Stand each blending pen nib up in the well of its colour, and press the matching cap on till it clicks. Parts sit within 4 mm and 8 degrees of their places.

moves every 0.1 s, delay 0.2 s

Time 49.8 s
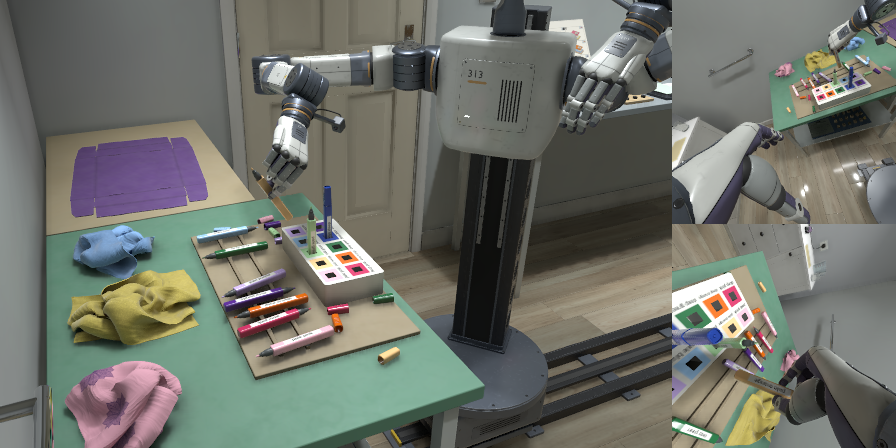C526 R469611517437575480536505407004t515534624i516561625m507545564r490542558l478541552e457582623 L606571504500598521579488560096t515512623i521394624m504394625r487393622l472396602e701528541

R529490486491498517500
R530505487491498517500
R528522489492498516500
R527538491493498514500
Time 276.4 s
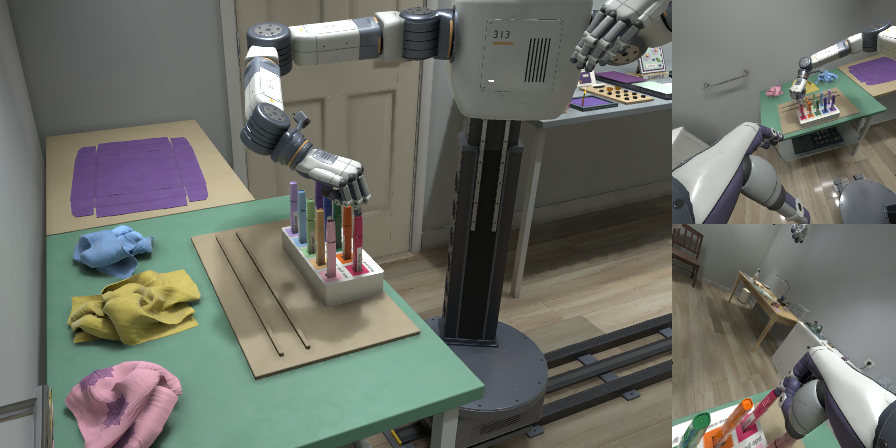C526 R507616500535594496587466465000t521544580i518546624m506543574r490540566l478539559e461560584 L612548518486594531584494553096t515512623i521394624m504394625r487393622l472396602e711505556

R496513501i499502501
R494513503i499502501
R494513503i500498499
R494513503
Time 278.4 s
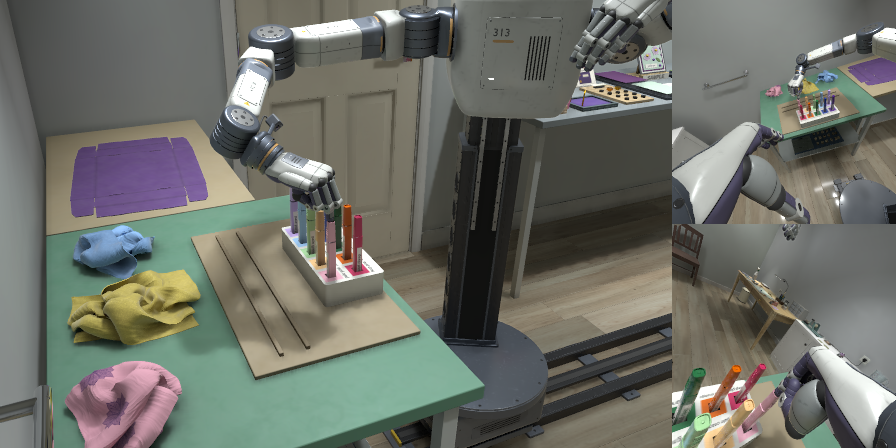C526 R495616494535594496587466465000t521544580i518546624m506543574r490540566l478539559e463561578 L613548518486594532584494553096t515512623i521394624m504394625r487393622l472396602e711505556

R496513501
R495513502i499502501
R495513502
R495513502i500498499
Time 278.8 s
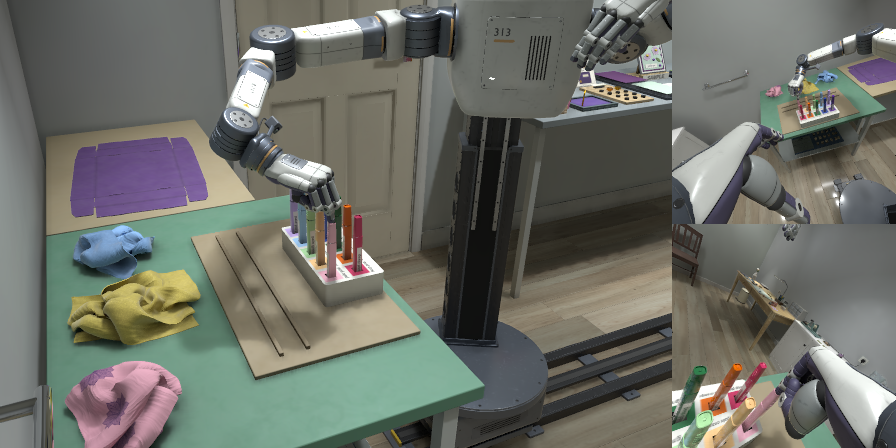C526 R494617494535593495587465465000t521544580i517550625m506543574r490540566l478539559e463561579 L613548519486594531584495553096t515512623i521394624m504394625r487393622l472396602e711505556

R495513502
R497508501i501493498
R501500499i502489497
R504493497
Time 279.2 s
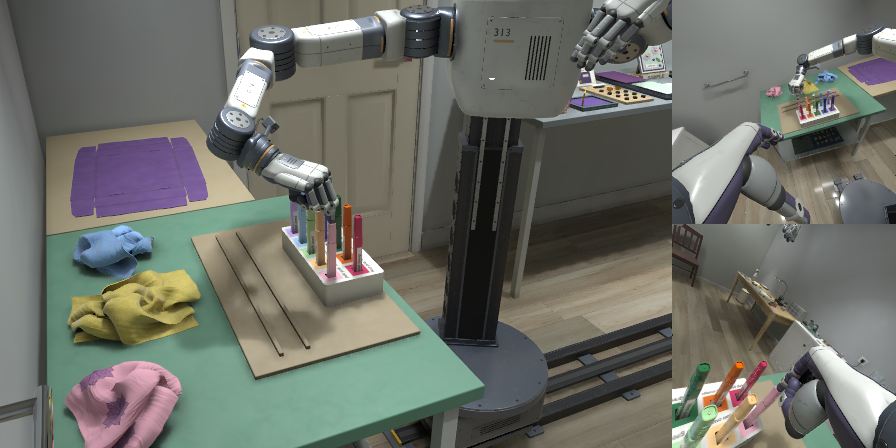C526 R493617495536593495587465465000t521544580i516555626m506543574r490540566l478539559e463561579 L613548519486594531584495553096t515512623i521394624m504394625r487393622l472396602e711505556

R505488497i501494498
R499488510i499500500
R488495533i499502501
R484503538
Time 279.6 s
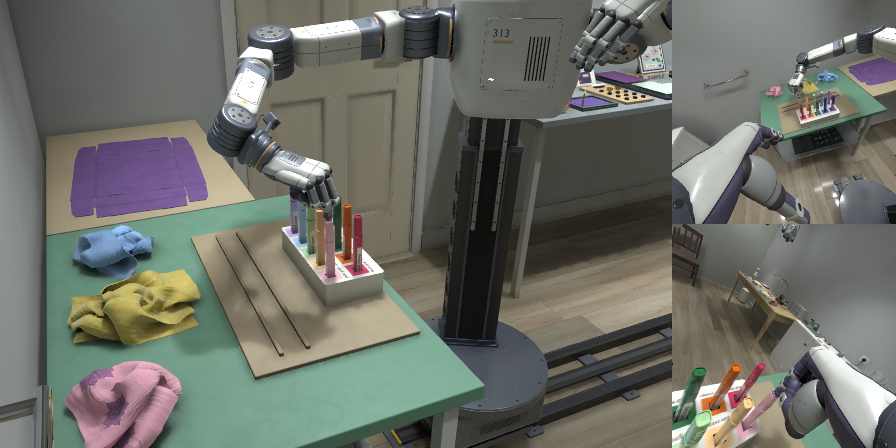C526 R494614494534594496587467465000t521544580i518545624m506543574r490540566l478539559e462560581 L612549518486594532584494553096t515512623i521394624m504394625r487393622l472396602e711505556

R490508523i500502501
R497511505
R500512498
R500512499
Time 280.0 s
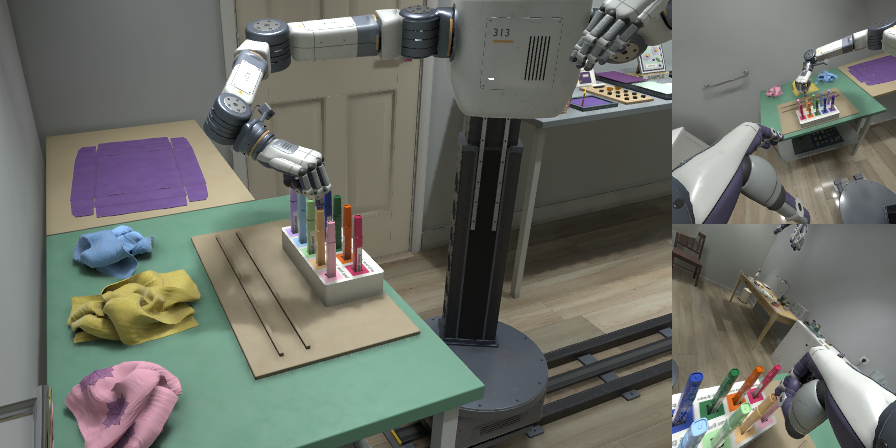C526 R489615506534594496587467464000t521544580i517547624m506543574r490540566l478539559e460559590 L612548519486594531584494553096t515512623i521394624m504394625r487393622l472396602e711505556

R499512502i500499500
R497513503
R495513502i500496499
R494513501i500496499
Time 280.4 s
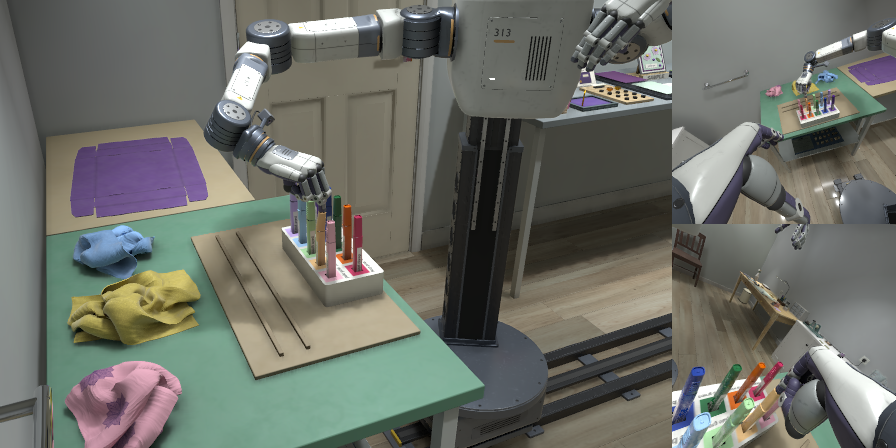C526 R490617506535594495587466465000t521544580i517551626m506543574r490540566l478539559e460560589 L613548519486594531584495553096t515512623i521394624m504394625r487393622l472396602e711505556

R495513501i500495498
R495513502i501493498
R494512502i501494498
R496508501i501495498
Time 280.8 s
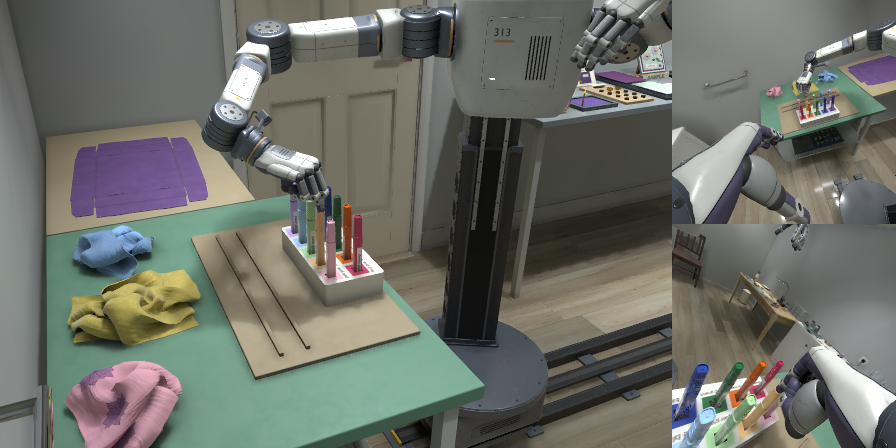C526 R488617506535593495587465465000t521544580i517550625m506543574r490540566l478539559e460560589 L613548518486594531584495553096t515512623i521394624m504394625r487393622l472396602e711505556

R501500499i501494498
R503492498
R503488498i500496499
R503488499i500499500
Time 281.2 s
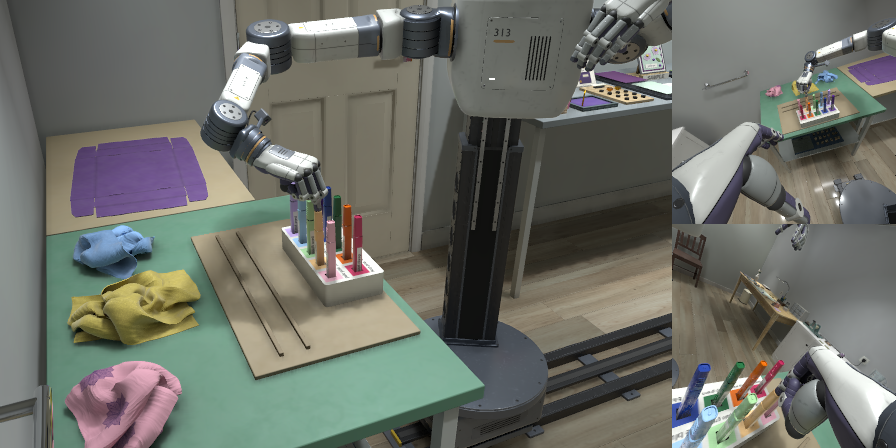C526 R488616506535594496587466465000t521544580i518545624m506543574r490540566l478539559e460559590 L613549518486594532584494553096t515512623i521394624m504394625r487393622l472396602e711505556

R502493500i500502501
Ri499503501
R500500499
Ri500502501
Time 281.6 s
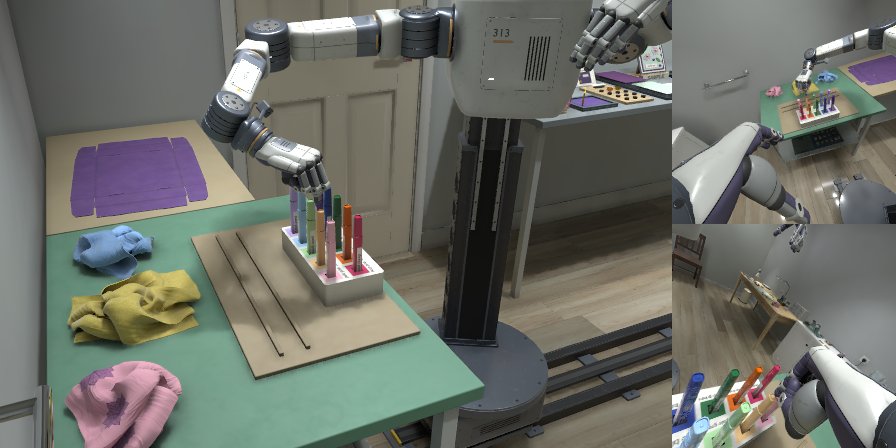C526 R489612506534594496587467464000t521544580i518546624m506543574r490540566l478539559e460559590 L612548518486594531584494553096t515512623i521394624m504394625r487393622l472396602e711505556

hold
hold
hold
hold
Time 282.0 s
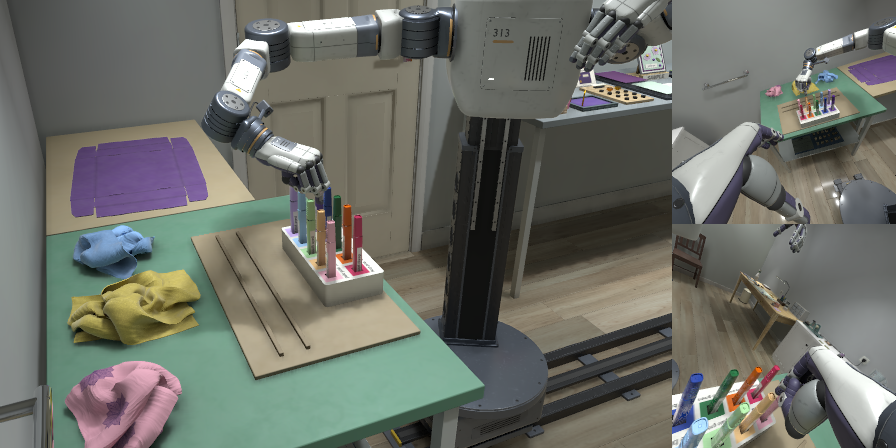C526 R489613505534594496587467464000t521544580i518547624m506543574r490540566l478539559e460559590 L612548518486594532584494553096t515512623i521394624m504394625r487393622l472396602e711505556

hold
R499501503
R492502521
R485503538
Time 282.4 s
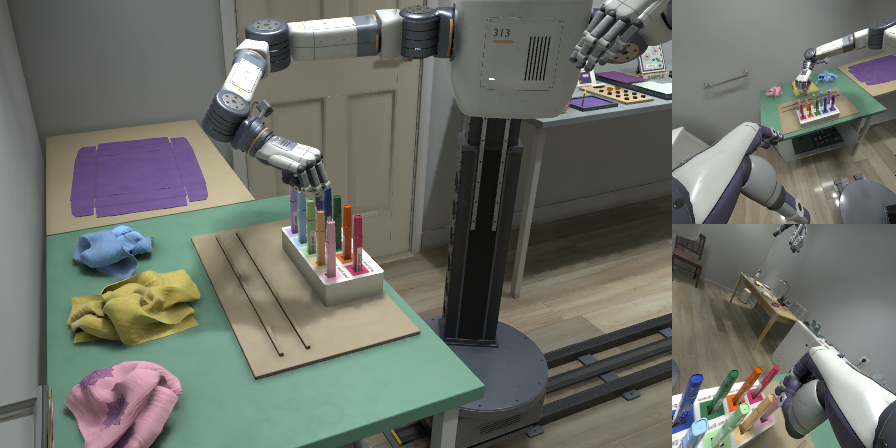C526 R489613505534594496587467464000t521544580i518547624m506543574r490540566l478539559e460559591 L612548518486594532584494553096t515512623i521394624m504394625r487393622l472396602e711505556

R487506533
R494509515
R499511501
R500513498
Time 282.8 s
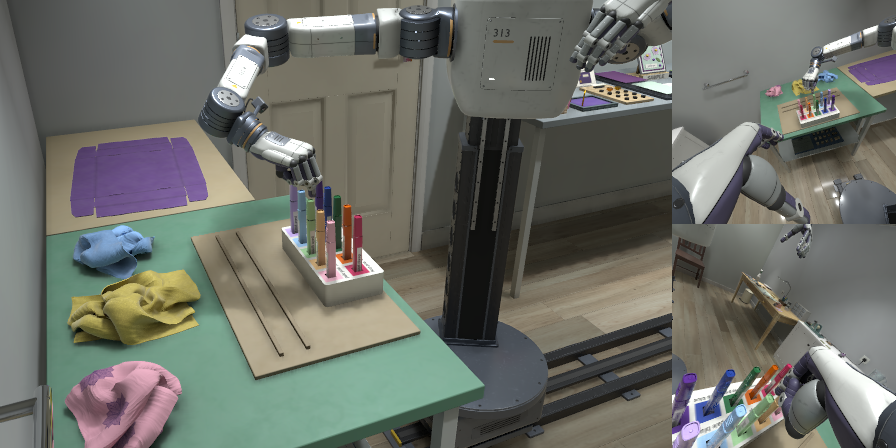C526 R485614517534594496587467464000t521544580i518547624m506543574r490540566l478539559e458557600 L612548519486594531584494553096t515512623i521394624m504394625r487393622l472396602e711505556

R500512500
R497512503
R495513503
R495513501i499498499
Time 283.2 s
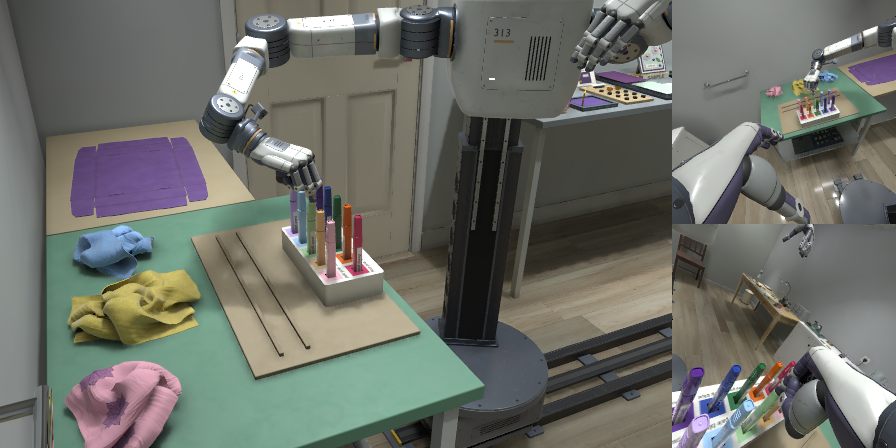C526 R485617517535594496587466465000t521544580i517549625m506543574r490540566l478539559e458558599 L613548518486594532584495553096t515512623i521394624m504394625r487393622l472396602e711505556

R495513501
R494512501i500497499
R494512502i500497499
R495511502i500497499
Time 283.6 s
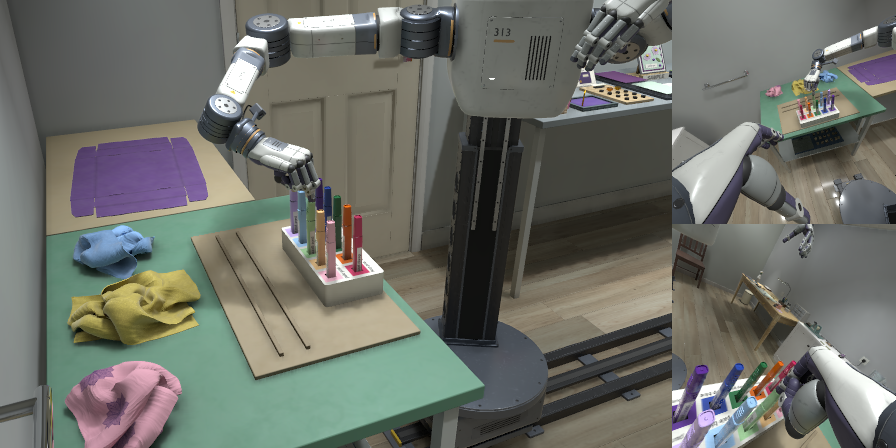C526 R484617517535593495587465465000t521544580i517549625m506543574r490540566l478539559e458558600 L613548518486594531584495553096t515512623i521394624m504394625r487393622l472396602e711505556

R499503500
R503495498i500496499
R504490497
R502487502
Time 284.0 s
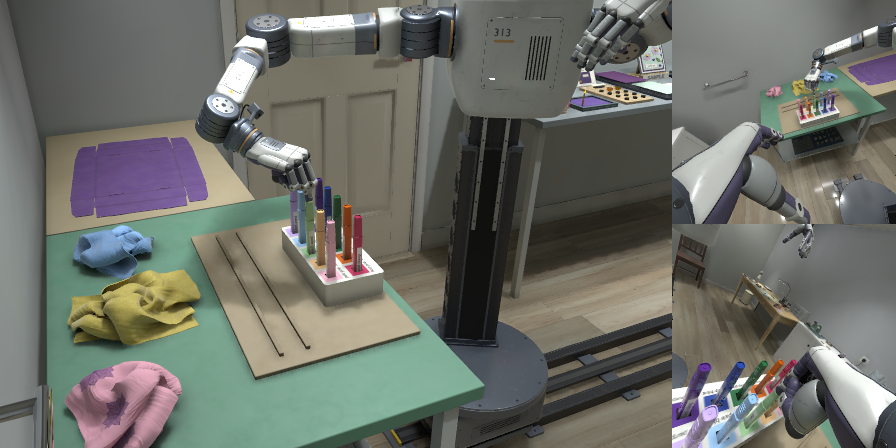C526 R483616517535594496587466465000t521544580i517548624m506543574r490540566l478539559e458558600 L613549518486594531584494553096t515512623i521394624m504394625r487393622l472396602e711505556

R494492521i500501500
R486499538i500502501
R486506532
R493509514
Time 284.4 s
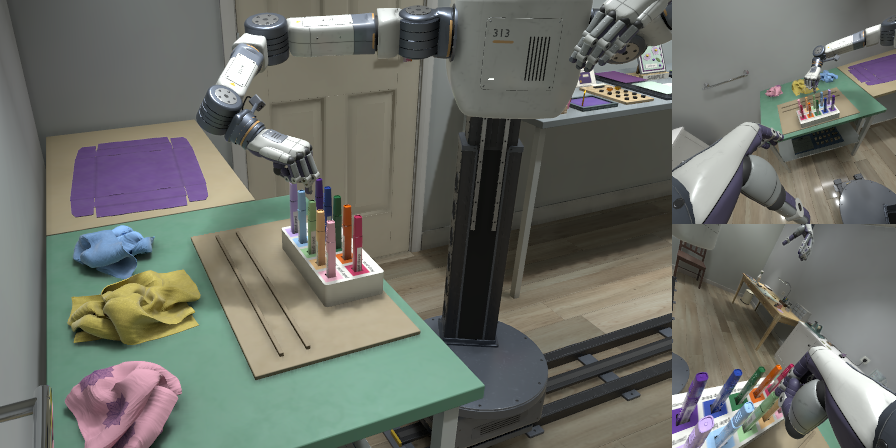C526 R482613522534594496587467464000t521544580i518546624m506543574r490540566l478539559e458556607 L612548518486594532584494553096t515512623i521394624m504394625r487393622l472396602e711505556

R499512501
R500513498
R500511499
R498512502i500498499
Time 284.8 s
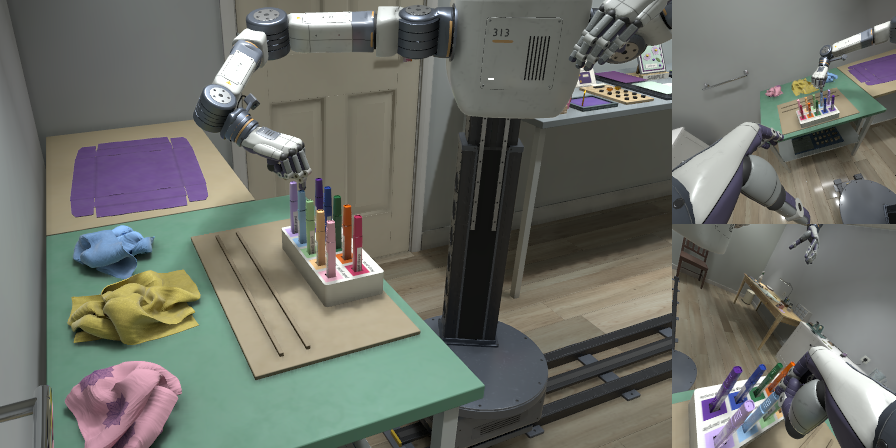C526 R480616528535594496587466465000t521544580i517549625m506543574r490540566l478539559e458556609 L612548518486594532584494553096t515512623i521394624m504394625r487393622l472396602e711505556

R496513503
R494513502i500497499
R494512501
R495512501i501493498
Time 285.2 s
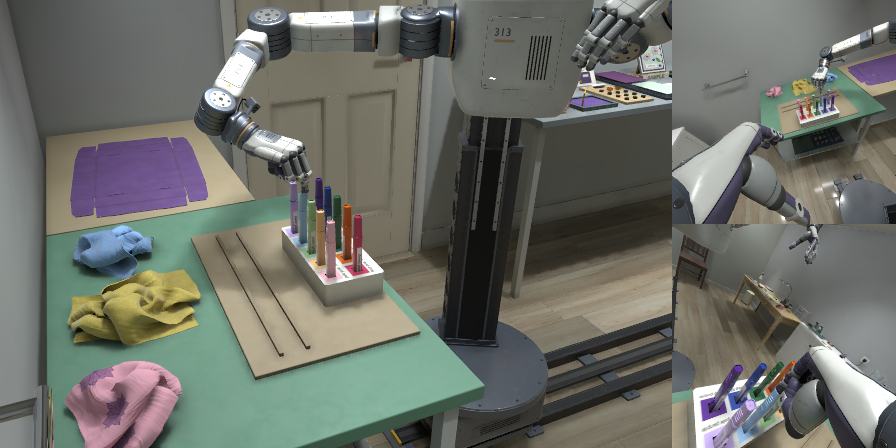C526 R480617528535593495587465465000t521544580i516554626m506543574r490540566l478539559e458556609 L613548519486594531584495553096t515512623i521394624m504394625r487393622l472396602e711505556

R495512502
R495510502i501491497
R499503500i502489497
R502495497i502489497
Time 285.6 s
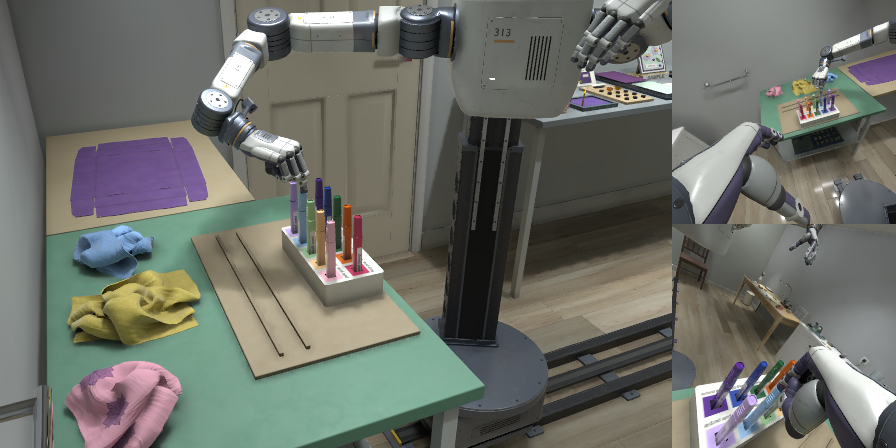C526 R478617529535593495587465465000t521544580i516556627m506543574r490540566l478539559e458556609 L613548519486594531584495553096t515512623i521394624m504394625r487393622l472396602e711505556

R504490496i502489497
R502488501i501491497e500501506
R494492521i499500500e501499520
R486499539i500503501e503498533 Le500502500
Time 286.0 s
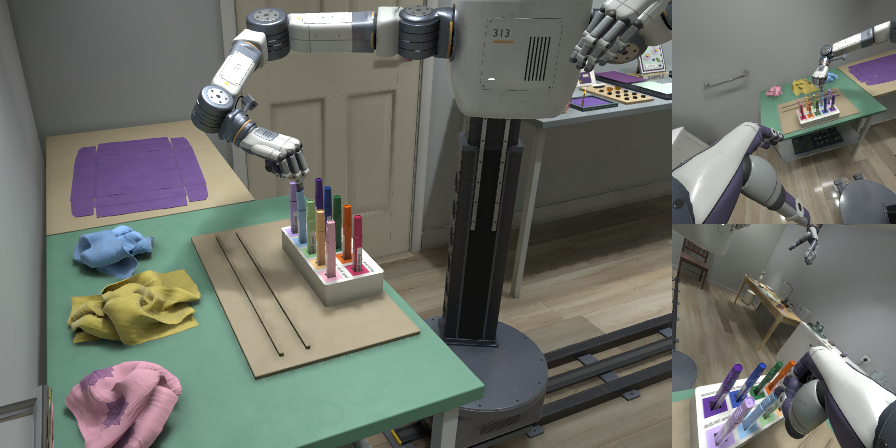C526 R479614528535594497587467464000t521544580i518545624m506543574r490540566l478539559e458556610 L612549518486594532584494553096t515512623i521394624m504394625r487393622l472396602e711505556

R487505532i500502501
R494509513i500502501
R499513501
R500513498
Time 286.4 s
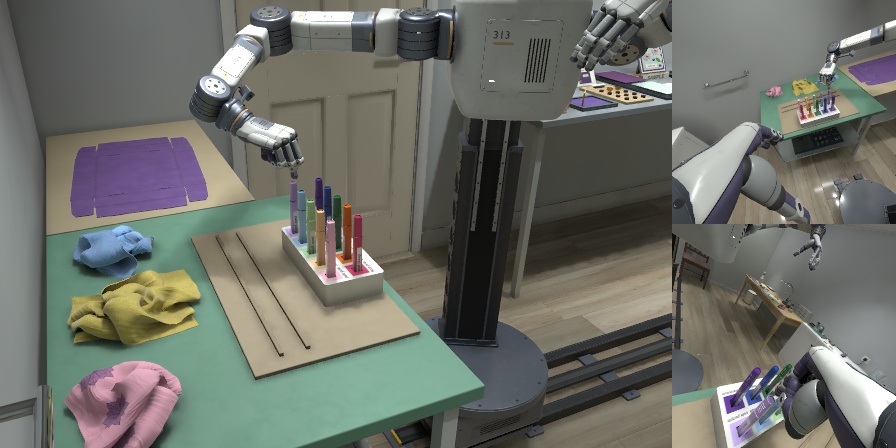C526 R475614539534594496587467464000t521544580i518546624m506543574r490540566l478539559e459555619 L612548519486594531584495553096t515512623i521394624m504394625r487393622l472396602e711506556

R499511499
R497512502
R496513503i499499500
R495513502
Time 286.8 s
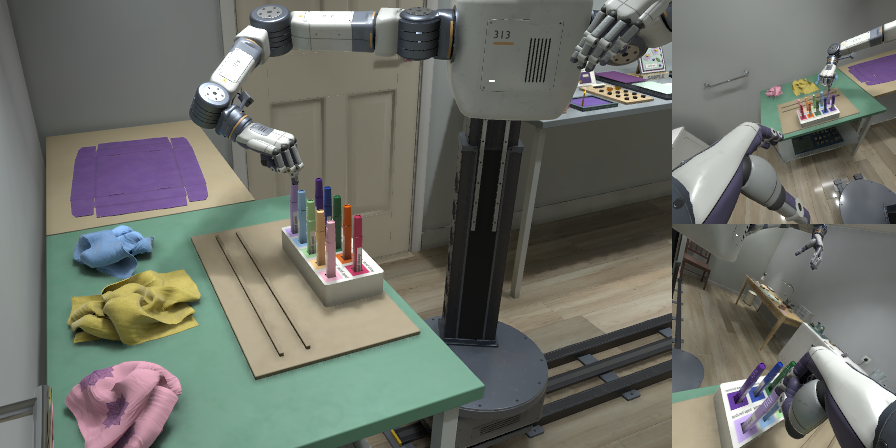C526 R475617539535594496587466465000t521544580i517549625m506543574r490540566l478539559e459555618 L613548518486594532584495553096t515512623i521394624m504394625r487393622l472396602e711506556

R494513501i500497499
R494512501i500495499
R494512502i501491497
R495510502i501490497
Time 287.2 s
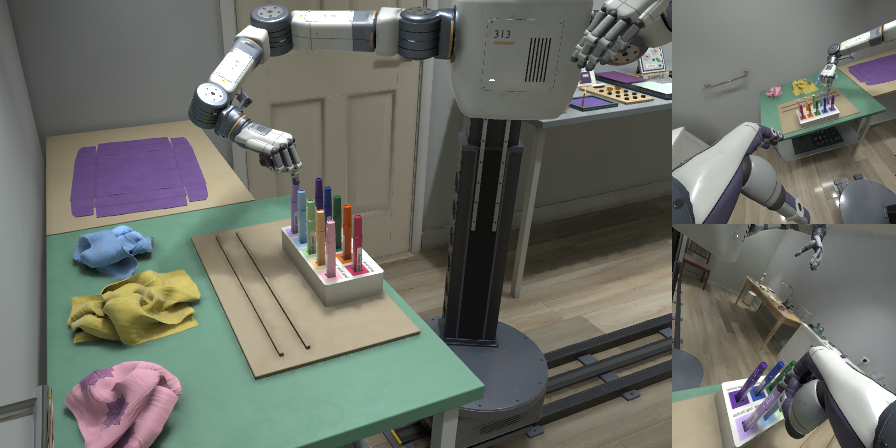C526 R474617539535593495587465465000t521544580i516555626m506543574r490540566l478539559e459555618 L613549518486594531584495553096t515512623i521394624m504394625r487393622l472396602e711506556

R499503500
R503495498i501493498
R504490497
R503487497i500498499
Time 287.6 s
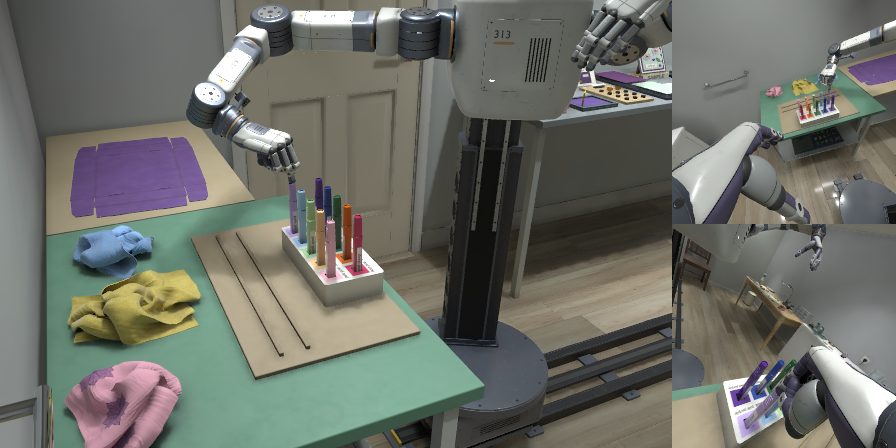C526 R473616540535594496587466465000t521544580i517548625m506543574r490540566l478539559e459555619 L613549518486594531584495553096t515512623i521394624m504394625r487393622l472396602e711506556

R502490499i500502501
hold
Ri499503501
R500501500
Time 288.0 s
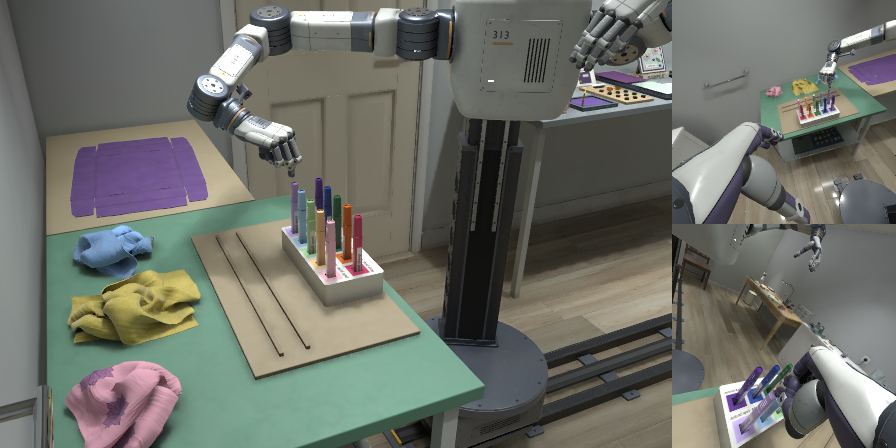C526 R474612539534594496587467464000t521544580i518546624m506543574r490540566l478539559e459555620 L612548518486594532584494553096t515512623i521394624m504394625r487393622l472396602e711506556

hold
hold
hold
hold
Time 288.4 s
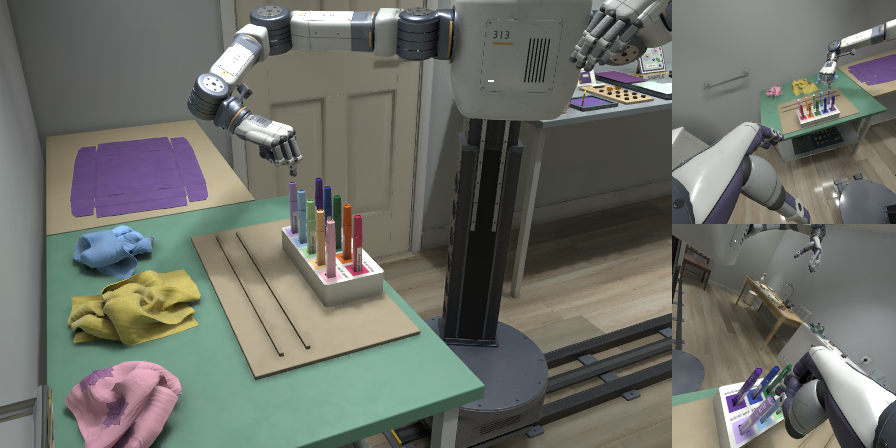C526 R474613539534594496587467464000t521544580i517547624m506543574r490540566l478539559e459555620 L612548518486594532584494553096t515512623i521394624m504394625r487393622l472396602e711506556

R504501489
R509502478
R512503471
R512504473
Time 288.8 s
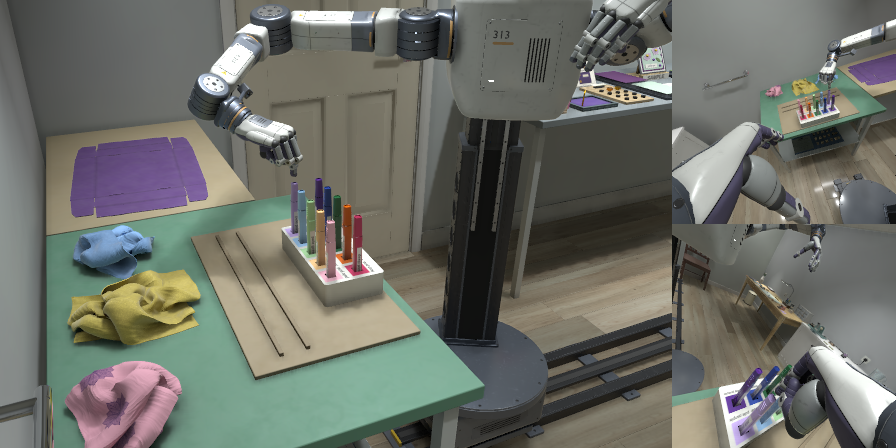C526 R476613536534594496587467464000t521544580i517548624m506543574r490540566l478539559e459555616 L612548518486594531584494553096t515512623i521394624m504394625r487393622l472396602e711506556

R507506483
R503509494
R500512501
R499514502
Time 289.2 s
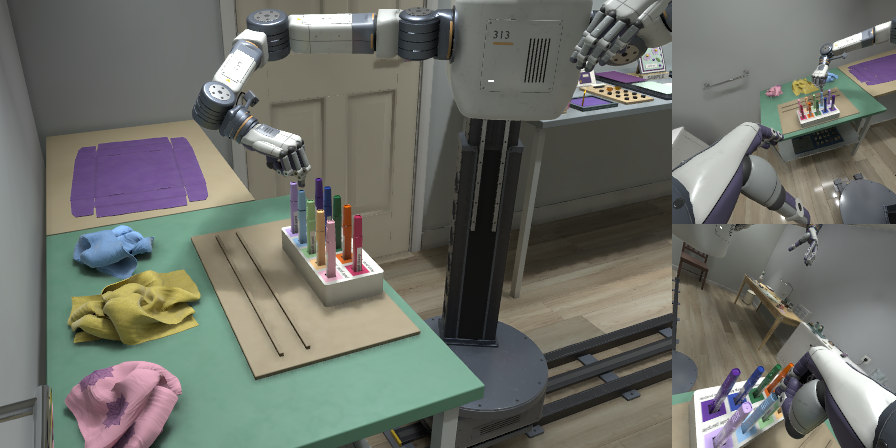C526 R479615527534594497587467464000t521544580i517548624m506543574r490540566l478539559e458557609 L612549518486594532584494553096t515512623i521394624m504394625r487393622l472396602e711506556

R499515501i500498500
R498517501i500498500
R496517503
R494517504i501494498
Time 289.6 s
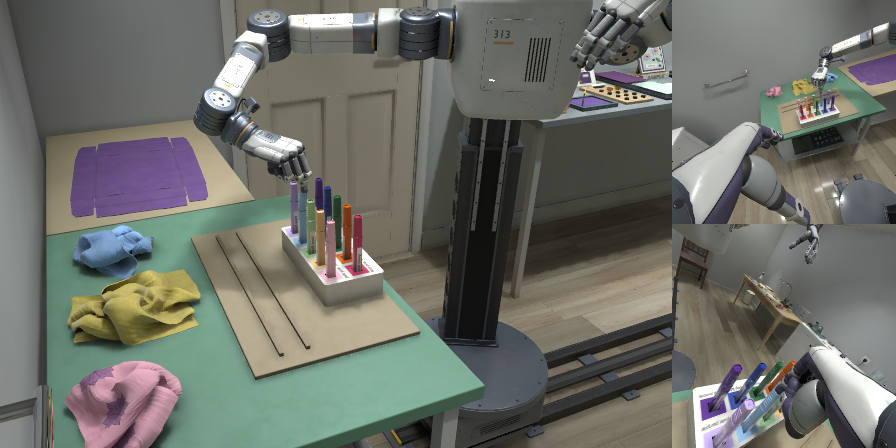C526 R480617528535594495587466465000t521544580i516553626m506543574r490540566l478539559e458557609 L613548519486594531584495553096t515512623i521394624m504394625r487393622l472396602e711506556

R492516505i502488497
R491516504i502485496
R495515501i503483495
R501516499
